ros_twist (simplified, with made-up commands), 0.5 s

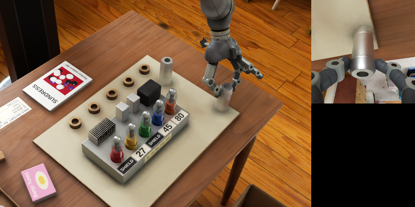R 763 309 108, 42 -5 -91, 11 99 0, 38, tips 0 -32 176, 30 122 159, 0 29 178, -30 122 159. Camera 1353 -516 1131, -49 44 -75, 60 79 7

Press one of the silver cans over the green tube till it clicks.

twist: {linear: {x: -0.001, y: -0.009, z: 0.044}, angular: {x: 0.00, y: 0.00, z: 0.00}}
gripper: {position: 0.022}
thumb: {thumb_x: 0.000, thumb_y: 0.015, thumb_z: -0.006}
index: {index_x: 0.000, index_y: -0.025, index_z: 0.016}
middle: {middle_x: 0.000, middle_y: -0.018, middle_z: -0.011}
ring: {ring_x: 0.000, ring_y: -0.023, ring_z: 0.015}
